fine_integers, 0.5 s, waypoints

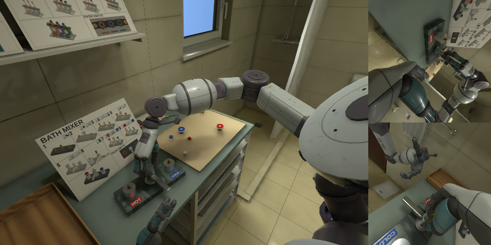R 705 85 918, -1 -2 -100, -25 97 -2, 26, tips 22 35 153, 34 78 154, 9 85 154. L 503 178 973, 7 -85 52, -45 44 78, 119, tips 21 14 152, 30 -130 154, 6 -130 154. Base. Camera 236 388 1504, 56 -61 -56, -75 -67 -1
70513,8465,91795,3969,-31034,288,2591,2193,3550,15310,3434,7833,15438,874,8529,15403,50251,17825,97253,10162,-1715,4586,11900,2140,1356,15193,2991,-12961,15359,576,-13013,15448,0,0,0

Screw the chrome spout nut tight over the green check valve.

70646,8661,91796,-6720,-30661,12,1099,2254,5100,14924,3267,6945,15171,831,7726,15145,50302,17830,97214,10151,-1712,4580,11900,2136,1350,15194,2991,-12959,15360,574,-13010,15448,-5,-2,-2
